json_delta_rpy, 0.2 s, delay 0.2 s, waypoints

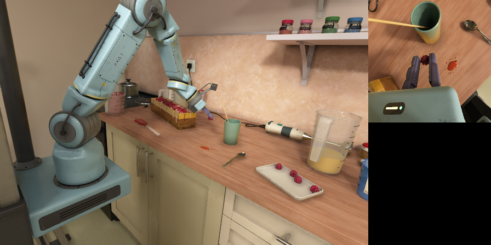R 540 -155 1034, 55 -48 -68, -65 -76 1, 20. Base. Camera -147 -660 1269, 69 66 -31, 70 -71 5

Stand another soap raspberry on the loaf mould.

{"arm": {"position": {"x": 29.5, "y": 95.0, "z": 5.8}, "rotation": {"roll": -0.1, "pitch": 0.0, "yaw": 10.7}, "grip": 0.21}, "base": {"forward": 0.0, "left": 0.6, "turn_left": 0.0}}
